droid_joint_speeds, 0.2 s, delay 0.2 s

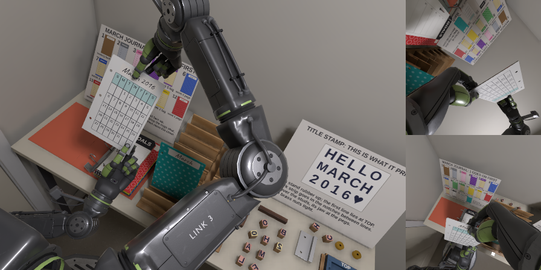R joints 100 25 -68 83 97 -93 74, 480 -16 407, -44 42 -80, 88 4 -47, 0, tips 15 40 124, 25 51 126, 7 53 125, -10 43 56, -22 42 51. L joints 1 2 -61 101 71 58 81, 389 -42 235, 51 -16 85, -86 -14 49, 0, tips 15 -42 124, 24 -53 125, 5 -53 124, -9 -40 60, -21 -40 54. Torso joints 461. Base. Camera 62 -296 824, 62 13 -77, 42 -89 19

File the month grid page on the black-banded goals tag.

[0.04, -0.01, 0.03, -0.11, 0.03, -0.06, -0.08, 0.83, 0.003, -0.038, 0.002, 0.000, 0.042, -0.004, -0.001, 0.033, 0.002, 0.001, -0.006, 0.019, 0.001, -0.007, 0.015, -0.06, 0.05, -0.05, -0.07, -0.08, 0.09, 0.13, 1.00, 0.000, 0.000, 0.000, 0.000, 0.000, 0.000, 0.000, 0.000, 0.000, 0.000, 0.000, 0.000, -0.002, -0.005, -0.004, 0.000, 0.000, 0.000, 0.00]
